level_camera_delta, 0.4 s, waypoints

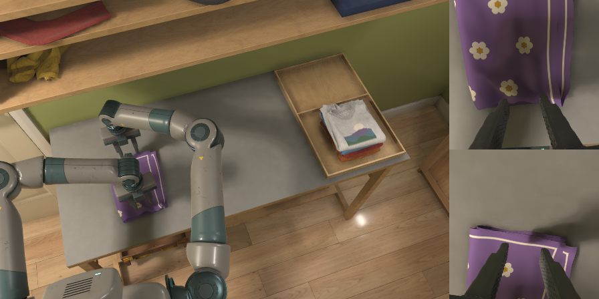R -377 1322 734, -1 100 0, 95 1 32, 48. L -301 1322 525, -1 100 0, 92 1 40, 47. Base. Camera 2191, -1 87 49, 100 1 0

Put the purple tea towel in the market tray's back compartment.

R423520474503500494500 L430520475502497494502 B500500500
